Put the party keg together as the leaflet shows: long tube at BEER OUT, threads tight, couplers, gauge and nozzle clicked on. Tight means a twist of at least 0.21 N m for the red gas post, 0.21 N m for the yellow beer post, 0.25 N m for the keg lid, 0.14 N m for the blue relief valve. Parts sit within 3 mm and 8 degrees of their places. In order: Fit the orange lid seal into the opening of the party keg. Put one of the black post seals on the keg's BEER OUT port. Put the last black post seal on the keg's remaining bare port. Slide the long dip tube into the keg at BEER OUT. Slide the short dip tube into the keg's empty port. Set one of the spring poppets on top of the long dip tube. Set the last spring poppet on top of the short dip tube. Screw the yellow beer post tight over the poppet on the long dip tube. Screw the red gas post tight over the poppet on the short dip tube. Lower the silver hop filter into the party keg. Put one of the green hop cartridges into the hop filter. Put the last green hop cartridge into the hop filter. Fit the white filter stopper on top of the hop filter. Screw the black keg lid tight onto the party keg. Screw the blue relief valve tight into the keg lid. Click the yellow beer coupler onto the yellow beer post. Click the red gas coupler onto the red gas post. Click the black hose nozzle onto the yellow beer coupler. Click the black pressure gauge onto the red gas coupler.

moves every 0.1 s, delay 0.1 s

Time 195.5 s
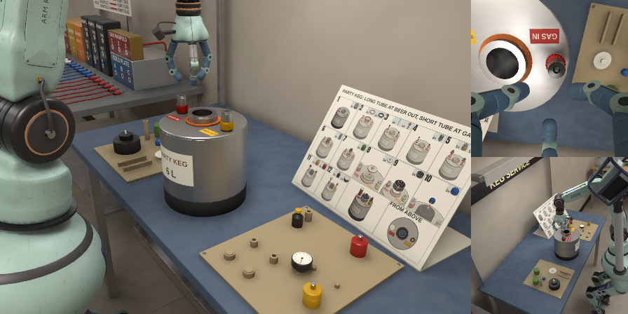C526 R470566504500600500475500597047t500467645i527515645m473516645e427475434

R478513548501502500500i506504502
R478516548501503500500t500498501
R478517547501503500500m499500500
R479520546501503500500
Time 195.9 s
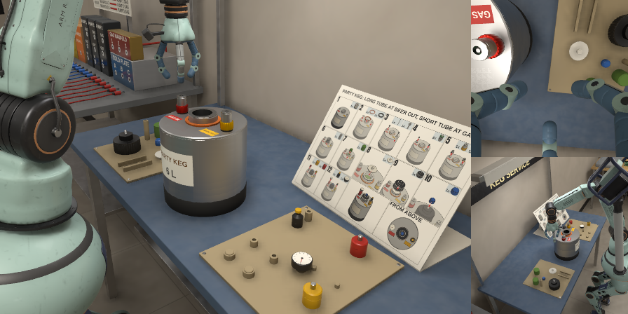C526 R460571526501600500478500598056t500464646i531518646m469518647e431480449

R479522546501503500500
R480524546501503500500
R480526544501502500500
R481528542501502501500
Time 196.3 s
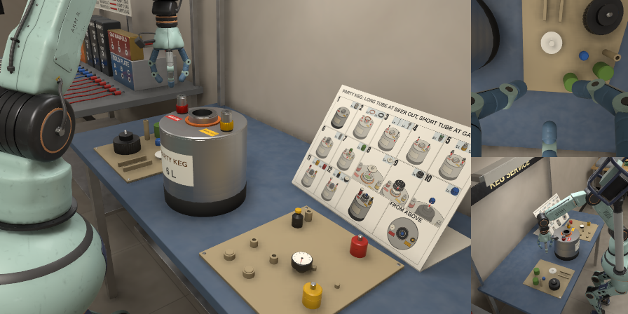C526 R450580546501600500483501598056t500464647i531518646m469518647e431489466

R481530542501503501500
R482533540501503500500
R483536538
R484540536501501500500
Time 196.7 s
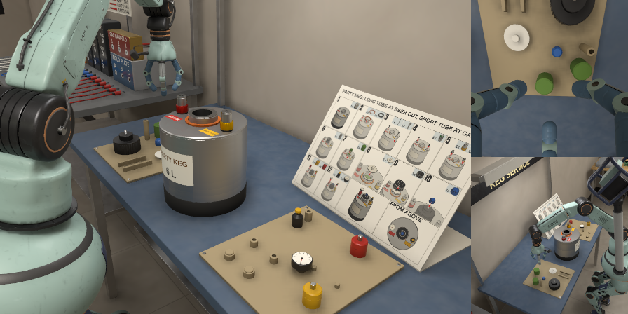C526 R442592564500600499487501599056t500464647i531518646m469518647e429503482

R486543532501502500500
R489544524
R493543517
R497533509
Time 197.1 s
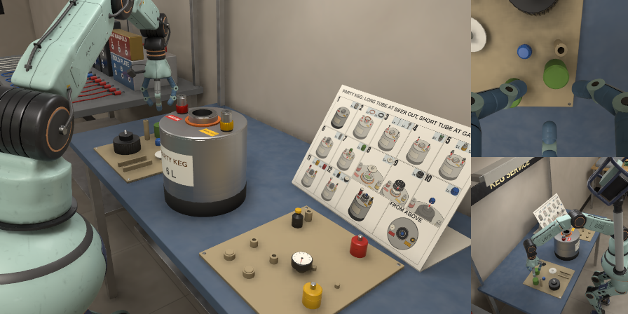C526 R435610577500600499489501599056t500464647i531518646m469518647e426520496

R500522502
R501510500
hold
hold
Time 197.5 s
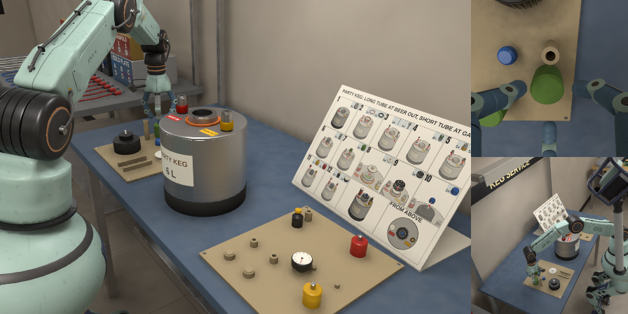C526 R434621580500600500489500599056t500464647i531518646m469518647e426526499

hold
R500503498
R499507496
R499510497
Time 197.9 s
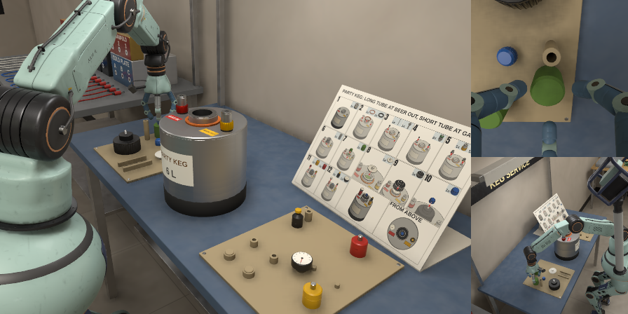C526 R434622579500600500488500599056t500464647i531518646m469518647e426526499

R500511498
R500511499
R500508500
R500505500
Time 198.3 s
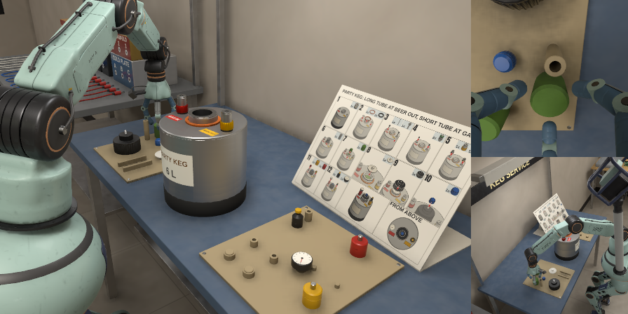C526 R434626578500600500488500599056t500464647i531518646m469518647e426527500

hold
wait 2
Rt500510500i492495500m508495500
hold
Rm507496500
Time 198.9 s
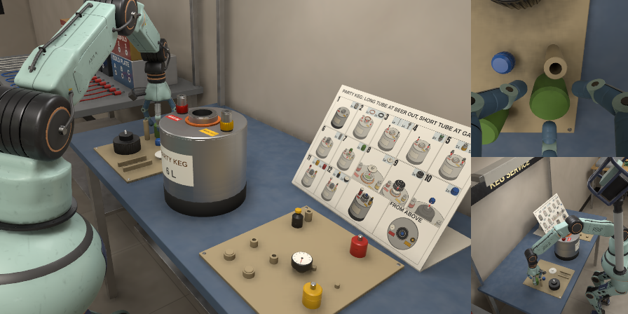C526 R434627579500600500488500599053t500466647i530518646m470517647e426528500

Rm504498500
Rt500504499i495497499m506497499
Rt500506499i493495499m508496499
Rt500507498i491494499m510495498
Rt500508498i489493498m511495497
Rt500509496i488493496m512494495
Rt500510496i486493494m513494494
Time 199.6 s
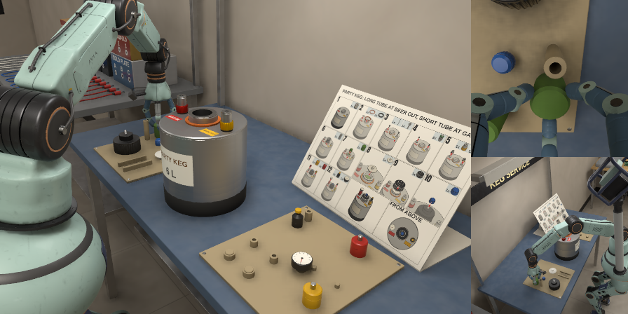C526 R434627579500600501488500599040t500472647i525514648m476514648e426528500

hold
hold
R500494500
R500485499
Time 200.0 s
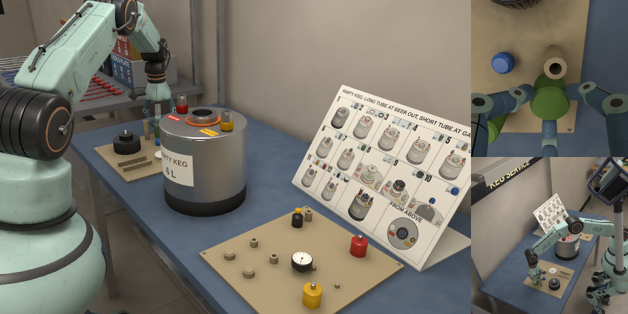C526 R434627578500600500488500599039t500473647i524514647m476514647e426528500

R502472495
R505461490
R509456483
R512457476
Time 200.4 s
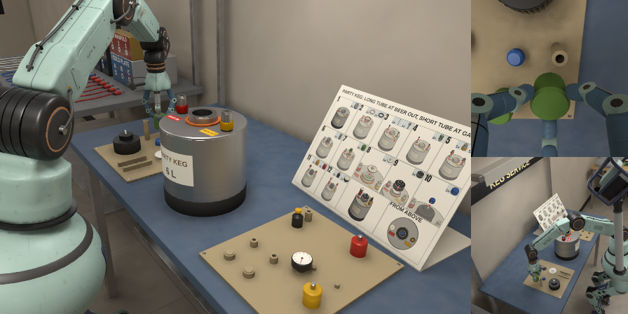C526 R435616576501600501488499599039t500473647i524514647m476514647e427520496

R514458471500499500500
R516460467
R517464465499498500500
R517466464
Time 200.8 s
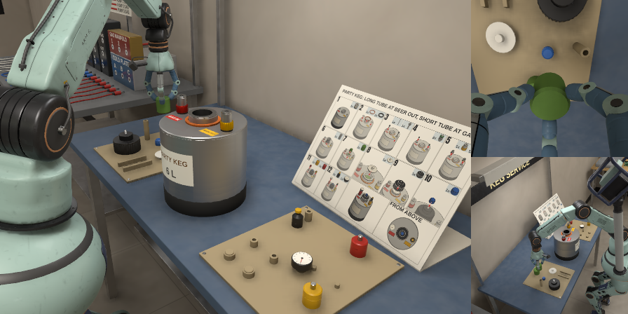C526 R441597564501600501488499599039t500473647i524514647m476514647e429503483

R518467463499498500500
R518468462499497500500
R519469460499497500500
R519471460499497500500
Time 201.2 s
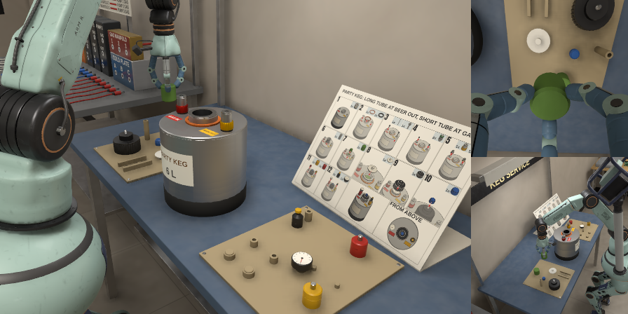C526 R449583548501600501484499599039t500473647i524514647m476514647e431490467

R520473459499497500500
R520473458499497500500
R520475458499498500500
R521477458499498500500
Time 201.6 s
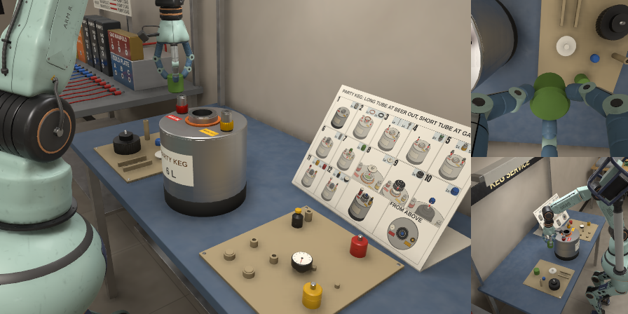C526 R458571530501600501480499598039t500473647i524514647m476514647e431481451

R521479457499497500500
R521480456
R522482456500498500500
R522485455
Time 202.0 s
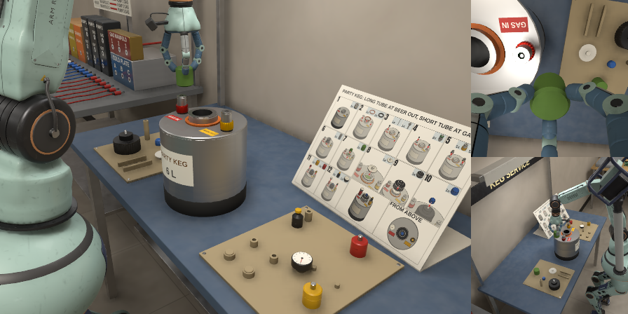C526 R467561511501600501476499597039t500473647i524514647m476514647e427476436

R522490454499498500500
R521497456
R517508465
R512517476
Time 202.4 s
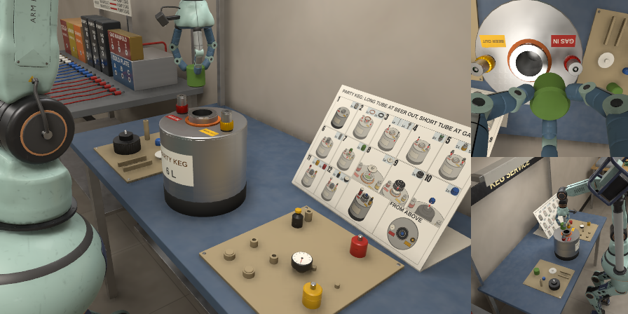C526 R477557491500600501474499596039t500473647i524514647m476514647e422473426

R507519488
R503515496
R501509499
R500503500
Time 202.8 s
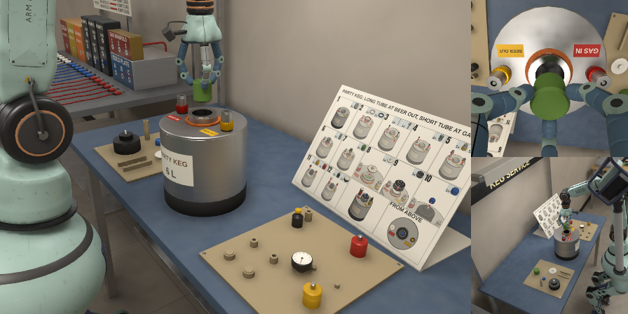C526 R480564484500600501474499596039t500473647i524514647m476514647e422473426

hold
hold
R499506500
R498512500
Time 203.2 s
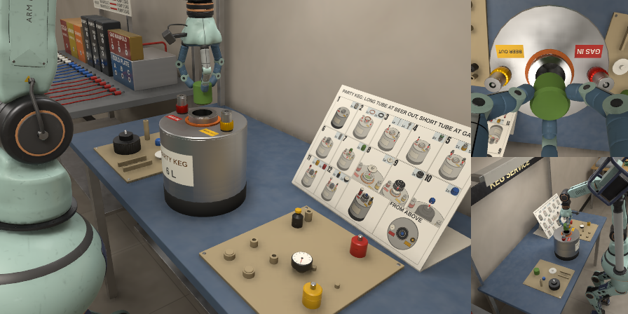C526 R480565484501600501474500596039t500473647i524514647m476514647e422473426

R497514499
R498513500
R499513500
R500513500
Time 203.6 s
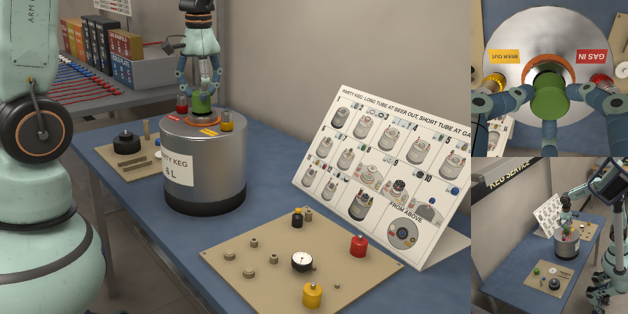C526 R479571484501600501474500596039t500473647i524514647m476514647e423473427

R500514499
R500515500
R500513500
R500510500
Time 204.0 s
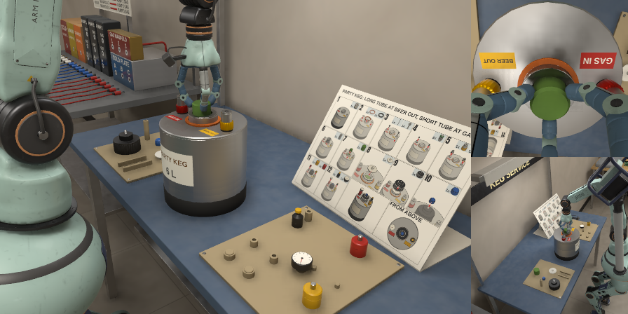C526 R479577484501600501474500596039t500473647i524514647m476514647e425474429

hold
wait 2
Rt500501500i499499500m501500500
R500499500t500501500i499500500m501500500
Rt500498500i502501500m498501500
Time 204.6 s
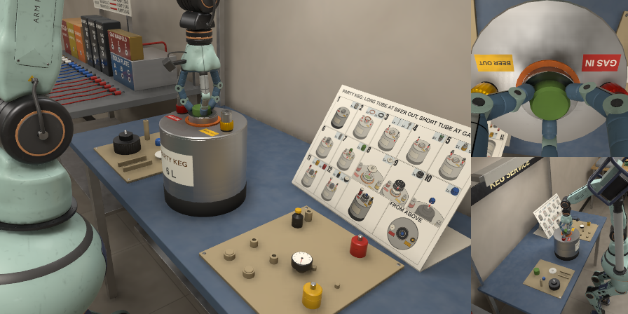C526 R479579484501600501474500596041t500472647i525515648m475515647e426474429

R500498500t500496500i503502500m497502500
Rt500491499i508504499m493504499
R500497500
R500493500i504502499m496502500
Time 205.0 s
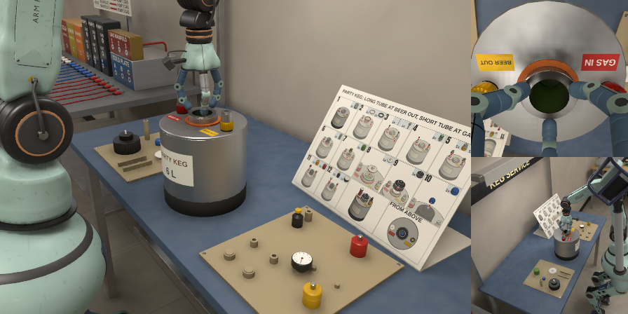C526 R479578484501600501474500596053t500466647i530518648m470517647e426474429

R499487502t500499500m499500500
R498479507
R496473516
R492479529
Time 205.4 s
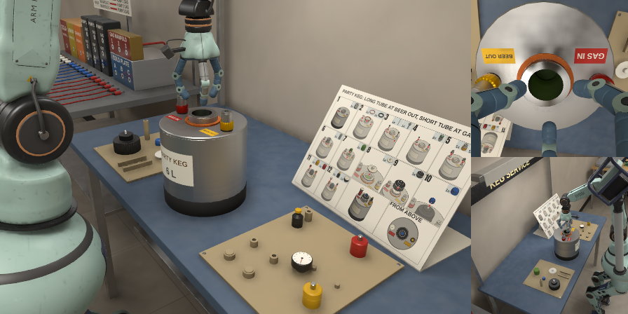C526 R479571486501600501474500596058t500463646i532519647m468518647e424474428

R489491540
R489503546500501500500
R488511548500502500500
R487517547501503501500i500499500
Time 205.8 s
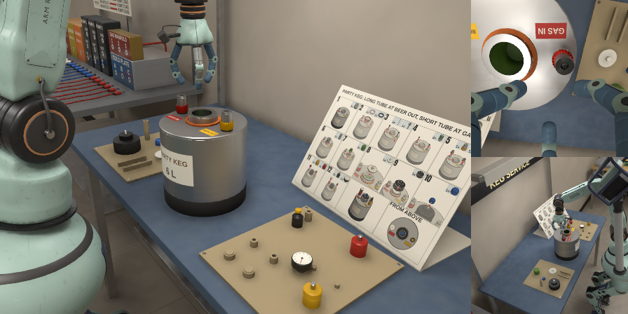C526 R474568504501600500475500597058t500464646i532519647m468518647e428475434

R487521546501503501500
R488524546501503500500
R488526545501503500500
R488528544501503500500
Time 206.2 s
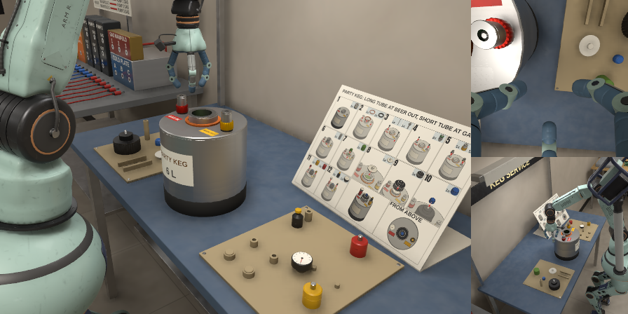C526 R468577524501600500479500598057t500464646i532518647m468518647e433481449

R489529542501503500500
R489530542501504500500
R489532541501504500500
R490533540501503500500
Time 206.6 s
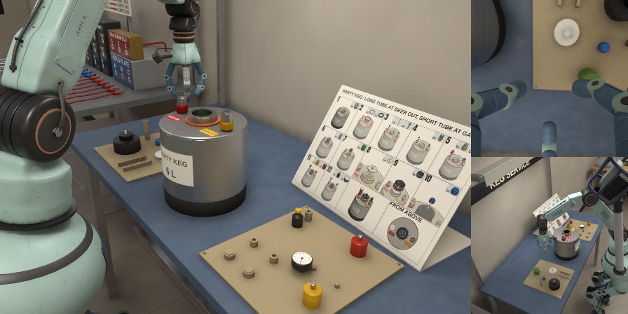C526 R462590543500600500485500599057t500464646i532518647m468518647e436491466

R491534538501502500500
R491536537501502500500
R491538535
R493539529501501500500
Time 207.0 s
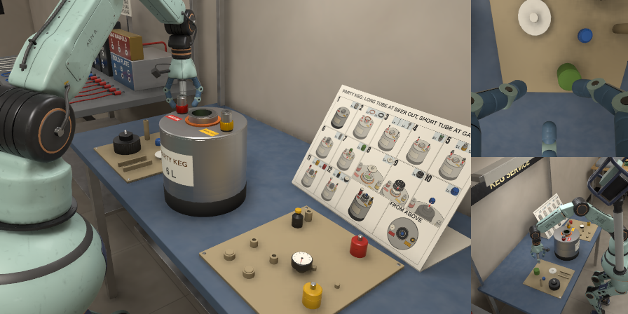C526 R458605560500600500488500599057t500464646i532518647m468518647e437505482

R495538522
R498530512
R500519504
R500509500
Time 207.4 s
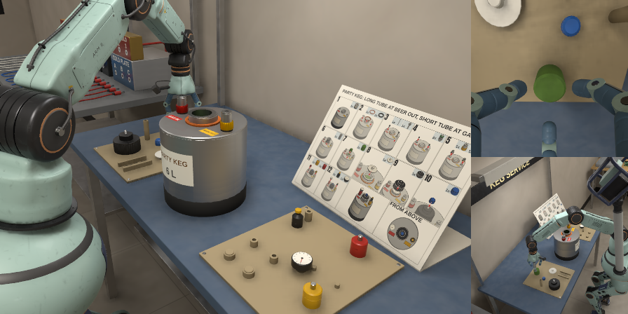C526 R456619568500600500489500599057t500464646i532518647m468518647e437518492

hold
hold
hold
R500504500
R500508499
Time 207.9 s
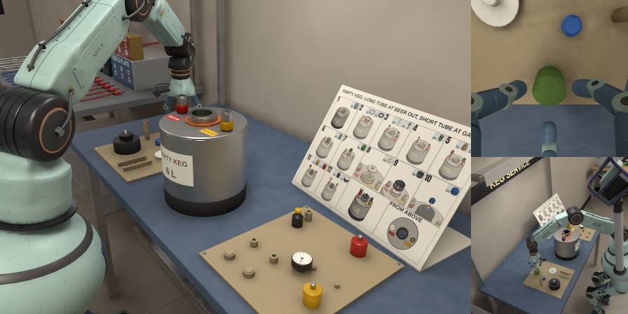C526 R455621568500600500488500599057t500464646i532518647m468518647e437519492

R500511499
R500511500
R500510500
R500508500
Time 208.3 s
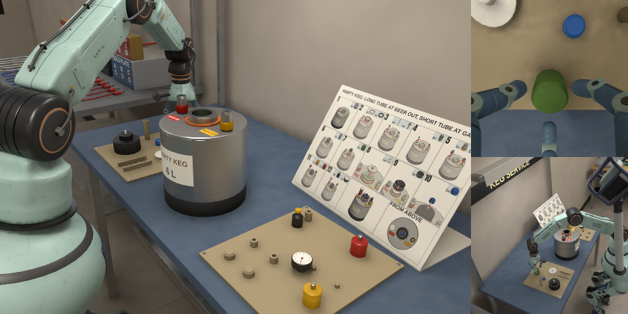C526 R455625567500600500488500599057t500464646i532518647m468518647e437521493

hold
R500501500
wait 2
Rt500510501i491495500m509495500
hold
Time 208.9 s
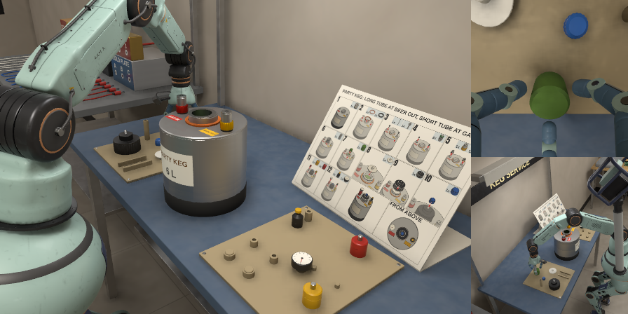C526 R455627567500600500488500599057t500464646i532518647m468518647e438522494

Rt500508500
hold
Rt500504499i494498499m505498499
Rt500505498i492497498m507497498
Rt500507497i490496497m509496497
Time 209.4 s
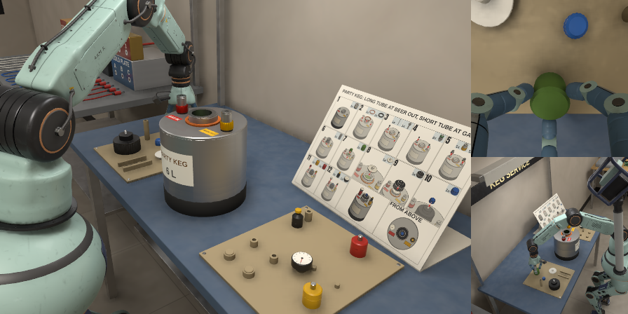C526 R455627567500600500488500599042t500472647i525514647m475514647e438522494

Rt500507496i489495495m511495496
Rt500508496i488493494m513494495
Rt500508497i487492494m514493494
hold
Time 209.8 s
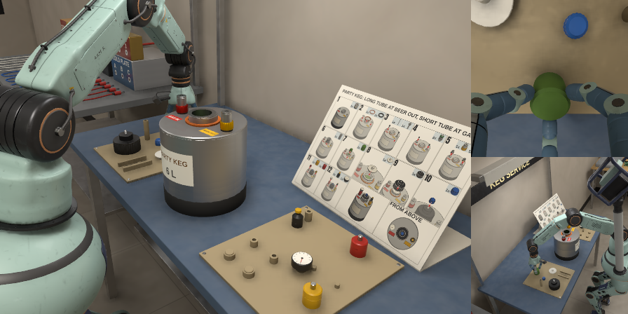C526 R455627567500600500488500599040t500473646i524514647m475514647e438522494

hold
R500494500
R500486499
R501473496
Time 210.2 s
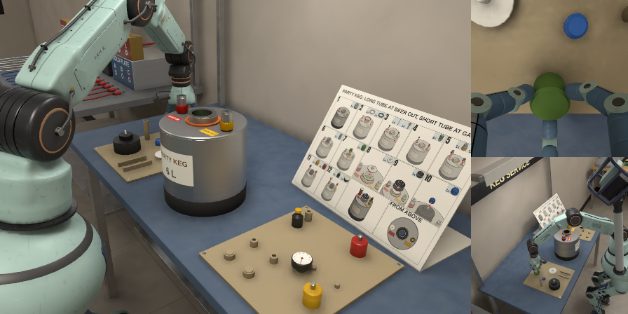C526 R455626567500600500488500599039t500473646i525513647m476514646e437521493

R502462491
R504456484
R507455478
R508456473500499500500
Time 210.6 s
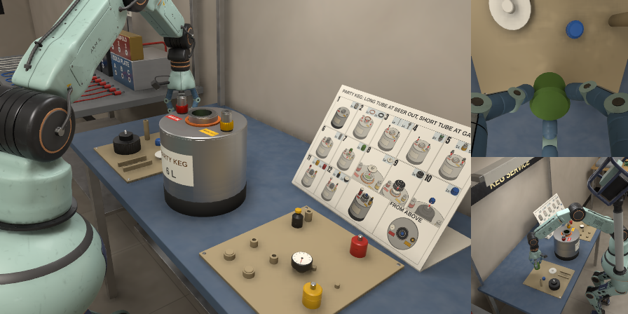C526 R456611564500600501488499599039t500473646i525513646m476514646e437511487

R509459470500498500500
R509460467499498500500
R510463465499498500500
R511464463499497500500
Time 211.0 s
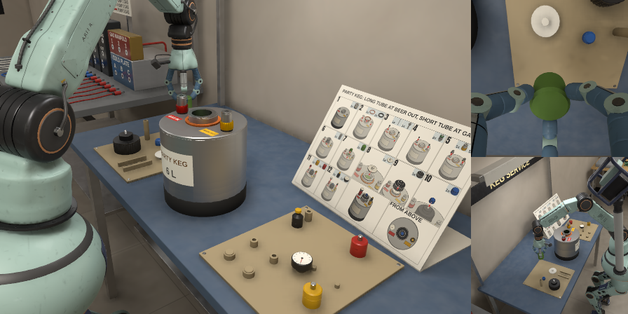C526 R460593551500600501486499599039t500473646i525513646m476514646e436497473

R511466462499497500500
R511467461499497500500
R512469461499497500500
R512471460499497500500
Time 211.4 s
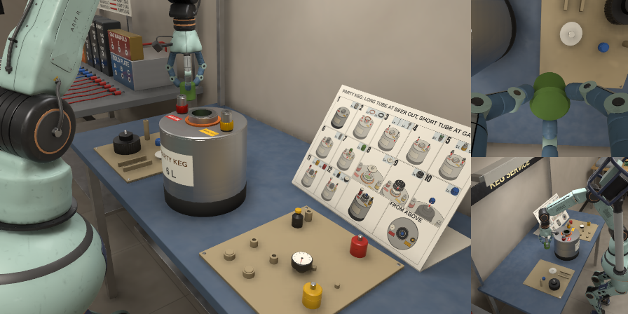C526 R465577534501600501482499598039t500473646i525513646m476514646e435485457

R512472459499497500500
R512473457499497500500
R513475456499497500500
R514478454499497500500
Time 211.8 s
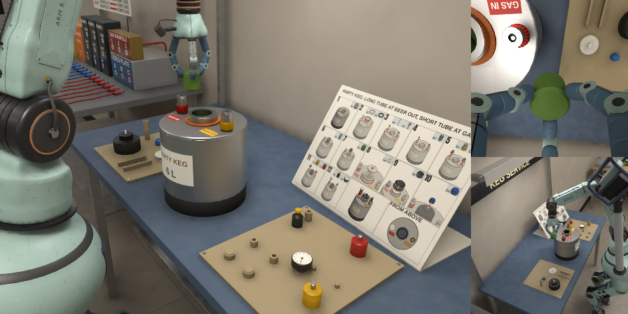C526 R471565516501600501478499597039t500473646i525513646m476514646e431478442

R514482454
R513488454499499500500
R513495456499499500500
R511506465
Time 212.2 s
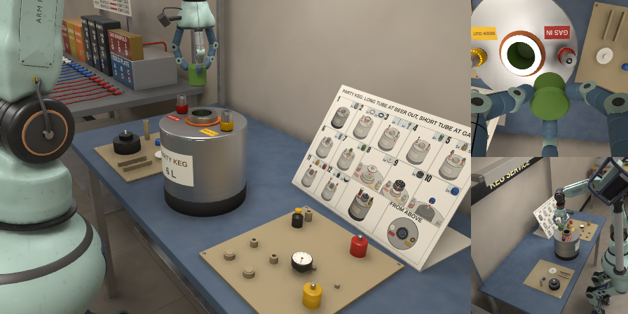C526 R477557496501600501475499597039t500473646i525513646m476514646e424474428

R507516478
R503519489
R501516496
R501508500
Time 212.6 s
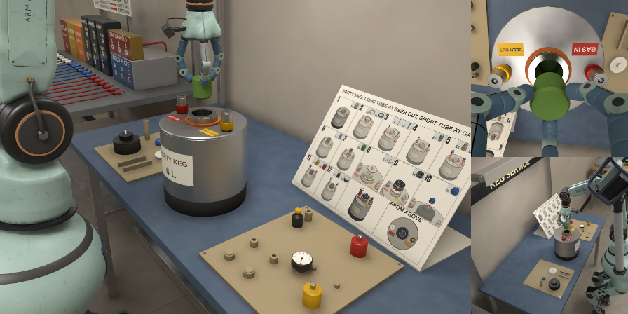C526 R480563485500600501474499597039t500473646i525513646m476514646e422473425

R500502500500500500500
hold
R500500500
R500501500
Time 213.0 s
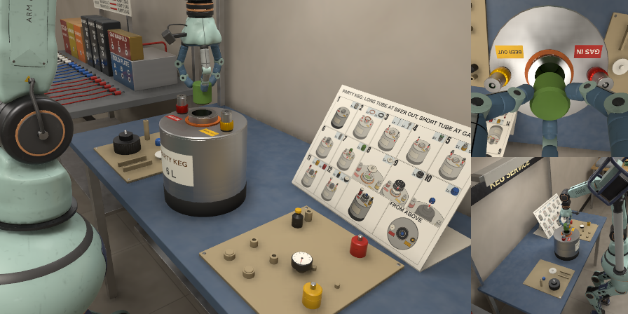C526 R480565484500600501474499597039t500473646i525513646m476514646e422473426

R499506500
R498511499
R498514499
R499514499
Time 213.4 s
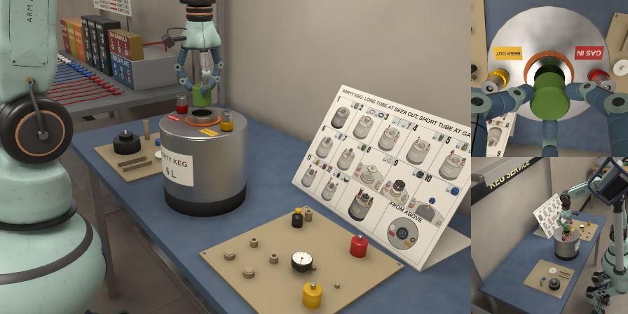C526 R480567484500600501474500597039t500473646i525513646m476514646e423473426

R499514499
R500513500
R500514500
R500515500
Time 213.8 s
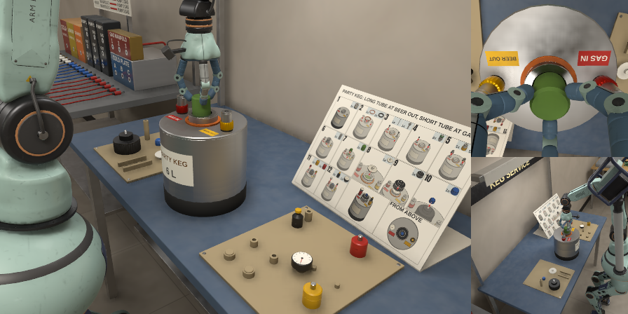C526 R479573484500600501474500597039t500473646i525513646m476514646e424474428

R500513500
R500510500
hold
hold
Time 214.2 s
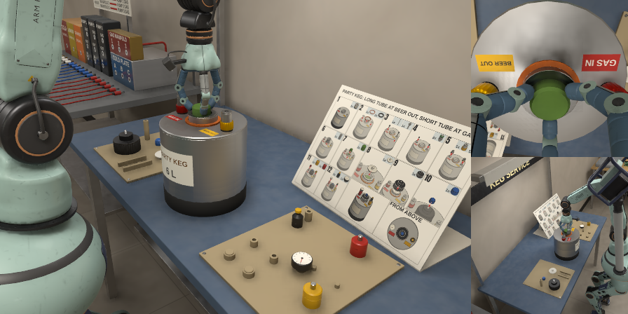C526 R479579484500600501474500597039t500473646i525513646m476514646e426474430

hold
Rt500501500i499500500m500499500
R500499500t500501500i499500500m501500500
Rt500498500i502501500m498501500
R500498500t500496500i503502500m497502500
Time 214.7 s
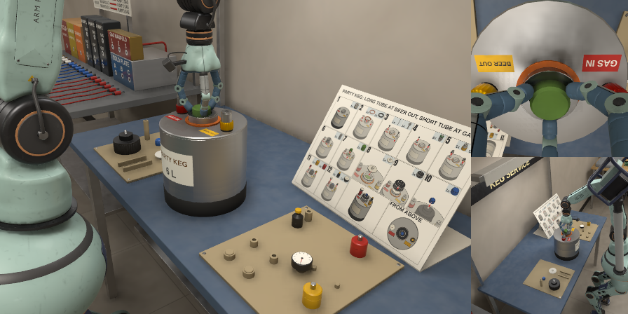C526 R479579484500600501474499597042t500472646i526514647m475515647e426474429

R500498500t500494500i504503500m495503500
R500498500m496502500
R500498500
R500497500
